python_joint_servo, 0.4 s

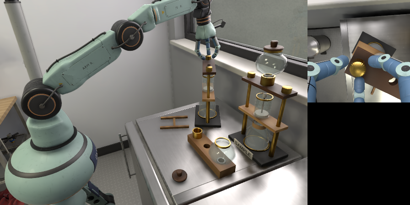R joints -8 55 22 -1 87 131, 713 95 306, 19 2 -98, -54 -83 -13, 36, tips 0 -26 147, 22 13 147, -22 14 147. Torso joints 314. Base. Camera 197 -715 589, 23 85 -48, 94 -32 -11
arm.servo_j([-0.135, 0.967, 0.380, -0.013, 1.516, 2.293])
arm.gripper.move(0.036)
arm.move_thumb(0.000, -0.026, 0.147)
arm.move_index(0.022, 0.013, 0.147)
arm.move_middle(-0.022, 0.014, 0.147)
torso.move(0.314)
base.move(0.000, 0.000, 0.000)

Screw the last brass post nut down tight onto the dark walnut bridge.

arm.servo_j([-0.137, 0.982, 0.344, -0.017, 1.535, 1.395])
arm.move_thumb(0.000, -0.026, 0.146)
arm.move_index(0.023, 0.013, 0.147)
arm.move_middle(-0.023, 0.014, 0.147)
